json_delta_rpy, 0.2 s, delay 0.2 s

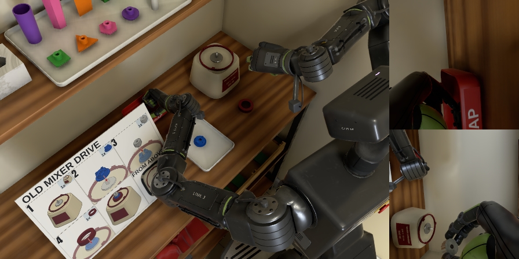R 393 -50 354, 44 -47 -76, 74 67 1, 17, tips 14 30 124, 24 62 125, 6 61 125, -10 43 56, -22 42 51. L 667 200 21, 30 67 -68, -91 40 -1, 18, tips 15 -24 124, 14 -70 125, 6 -45 63, -10 -43 56, -22 -42 51. Base. Camera -97 528 1144, 45 -32 -84, -56 -83 1

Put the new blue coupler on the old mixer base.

{"right": {"grip": 0.02}, "left": {"position": {"x": -1.6, "y": -0.7, "z": 16.1}, "rotation": {"roll": 0.0, "pitch": 0.0, "yaw": -0.8}, "grip": 0.33, "middle": {"middle_x": 0.0, "middle_y": 0.0, "middle_z": 3.2}, "ring": {"ring_x": 0.1, "ring_y": 2.0, "ring_z": 3.2}, "little": {"little_x": 0.0, "little_y": 0.7, "little_z": 2.4}}}
